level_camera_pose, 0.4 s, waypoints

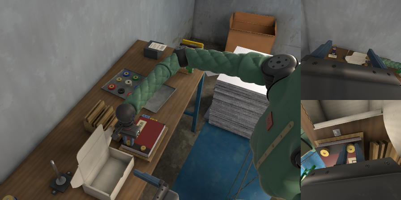R -115 1054 804, 0 100 0, -93 0 38, 23. L -68 609 307, -85 7 53, 52 -12 85, 110. Base. Camera 1116, -1 69 72, 100 1 0
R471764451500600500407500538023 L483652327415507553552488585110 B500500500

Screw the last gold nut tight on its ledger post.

R471763451500600500408500539044
